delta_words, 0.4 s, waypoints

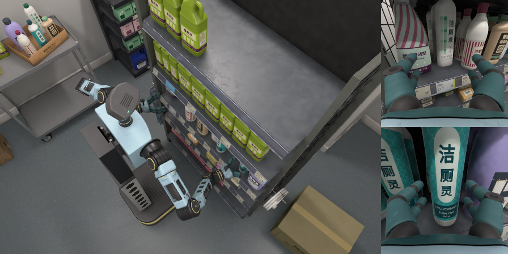R 257 1559 591, 91 -1 42, 42 0 -91, 76, tips 18 -46 131, 19 47 131, -19 46 131, -19 -46 131. L -244 1548 1028, 94 0 33, 33 0 -94, 100, tips 18 58 131, 19 -58 131, -19 -58 131, -19 58 131. Base. Camera 1655, -3 88 48, 100 3 0

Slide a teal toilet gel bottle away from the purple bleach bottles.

R right 16 down 1 away 9 cw 1 tipleft 1 open 1t500500500i500500500m500500500r500500500 L tipaway 0 close 1t500500500i500500500m500500500r500501500 B500500500
